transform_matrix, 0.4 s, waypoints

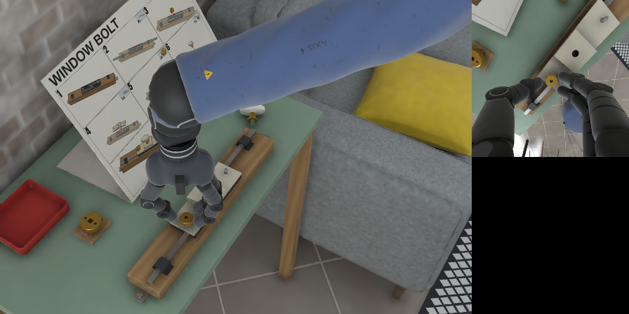R 676 -659 78, 1 0 -100, -97 -26 -1, 28, tips 0 -26 176, 15 24 178, -15 25 178. Base. Camera 466 -67 992, 12 -62 -77, -98 -19 0
matrix: 0.259 -0.966 0.009 0.676 -0.966 -0.259 0.004 -0.659 -0.001 -0.010 -1.000 0.078; gripper: 0.028; thumb: 0.000 -0.026 0.176; index: 0.015 0.024 0.178; middle: -0.015 0.025 0.178
base: 0.000 0.000 0.000

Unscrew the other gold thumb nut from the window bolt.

matrix: -0.518 -0.855 0.008 0.676 -0.855 0.518 0.000 -0.661 -0.004 -0.007 -1.000 0.079; thumb: 0.000 -0.025 0.176; index: 0.015 0.025 0.178
